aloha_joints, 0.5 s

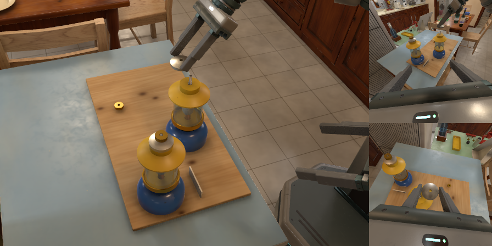R joints 84 55 -65 114 -120 92 60, 693 -341 293, 62 -8 -78, -13 -99 0, 57. L joints 51 31 -24 119 -101 81 1, 612 69 303, 35 -79 -51, -90 -44 7, 128. Torso joints 716. Camera 1146 358 929, -39 -57 -73, -85 52 5
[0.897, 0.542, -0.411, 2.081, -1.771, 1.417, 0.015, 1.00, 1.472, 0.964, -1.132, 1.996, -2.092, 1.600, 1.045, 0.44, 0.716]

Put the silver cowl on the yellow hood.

[0.886, 0.544, -0.411, 2.083, -1.776, 1.411, 0.008, 1.00, 1.471, 0.914, -1.150, 2.045, -2.107, 1.629, 1.112, 0.39, 0.721]
